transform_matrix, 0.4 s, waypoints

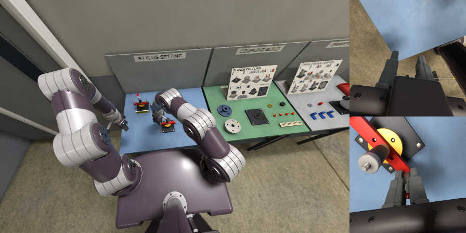R 452 66 951, 0 0 -100, -88 48 0, 13. L 373 298 1081, 1 0 -100, -56 -83 0, 34. Base. Camera 10 -4 1792, 50 -5 -86, -11 -99 0
right matrix: -0.483 -0.876 -0.004 0.452 -0.876 0.483 -0.003 0.066 0.005 0.002 -1.000 0.951; gripper: 0.013
left matrix: 0.826 -0.563 0.006 0.373 -0.563 -0.826 0.001 0.298 0.005 -0.004 -1.000 1.081; gripper: 0.034
base: 0.000 0.000 0.000

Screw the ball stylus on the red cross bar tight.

right matrix: -0.985 -0.170 -0.001 0.451 -0.170 0.985 -0.003 0.066 0.002 -0.003 -1.000 0.951; gripper: 0.000
left matrix: 0.826 -0.563 0.007 0.372 -0.563 -0.826 0.002 0.298 0.005 -0.005 -1.000 1.081
